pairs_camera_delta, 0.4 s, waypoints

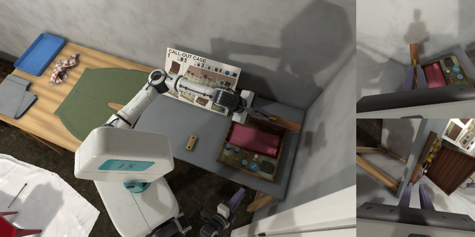R 304 355 1170, 68 -51 53, -14 -80 -59, 24. L 380 -10 1057, 81 25 54, -32 95 5, 8. Base. Camera 2114, -8 -45 -89

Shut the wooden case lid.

R: position x=+0 y=+0 z=+0 | L: position x=-29 y=+93 z=+14 rotation rx=-6.7 ry=-3.2 rz=+1.7 grip=-3 | base forward=+0 left=+0 turn_left=+0.0
